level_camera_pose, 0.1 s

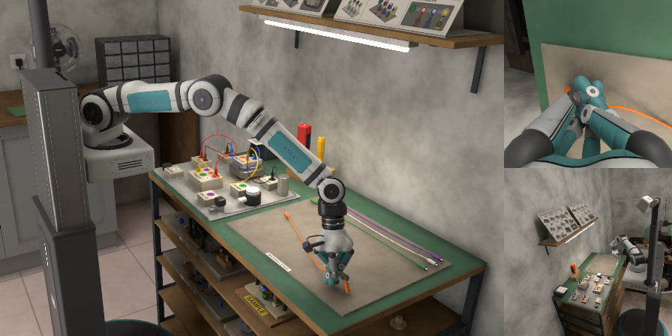R 243 790 1129, 8 96 -28, 27 25 93, 23, tips 0 8 140, -28 0 128, 6 -27 133, 21 -8 134, 11 18 136. Base. Camera 817, 1 38 92, 100 -2 0
R561698532508596472527525593023t500500500i500500500m500500500r500500500l500500500 B500500500

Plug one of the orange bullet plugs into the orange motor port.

R561697533508596472528525593065t500521479i488513480m468490470r506471469l535488466
